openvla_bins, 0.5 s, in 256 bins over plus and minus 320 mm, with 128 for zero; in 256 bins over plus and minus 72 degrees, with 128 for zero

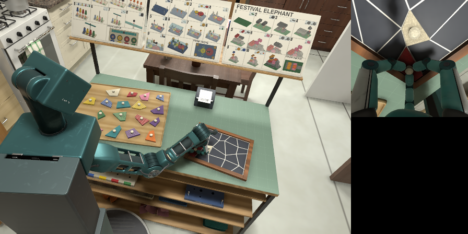R 103 177 1172, -8 70 71, -15 70 -70, 19, tips 0 -18 136, 15 9 136, -16 9 136. Base. Camera 965, 8 -70 -71

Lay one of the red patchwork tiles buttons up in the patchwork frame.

127 122 124 128 127 127 48 128 127 128 130 129 128 127 129 128 128 128 128
